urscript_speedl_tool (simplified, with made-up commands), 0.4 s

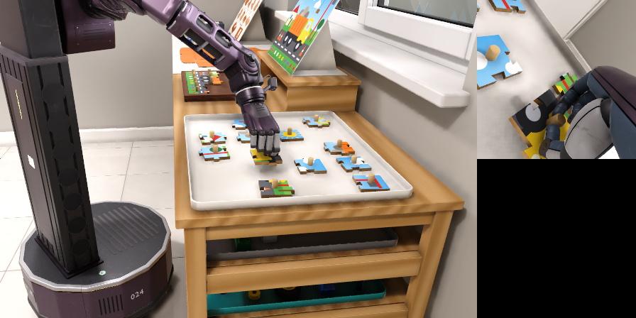R 66 382 821, 0 100 0, 46 0 -89, 2, tips 15 27 90, 16 48 91, 5 37 59, -8 34 53, -17 33 48. Base. Camera 1161, 1 43 90, 100 -2 0

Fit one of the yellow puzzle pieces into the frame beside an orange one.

speedl(in_tool([0.080, -0.181, -0.050, 0.00, -0.01, -0.63]), a=5)
rq_move(255)
set_thumb([0.000, 0.000, 0.000])
set_index([0.000, 0.000, 0.000])
set_middle([0.000, 0.000, -0.008])
set_ring([0.000, 0.000, -0.006])
set_little([0.000, 0.000, -0.006])
set_base([0.000, 0.000, 0.000])
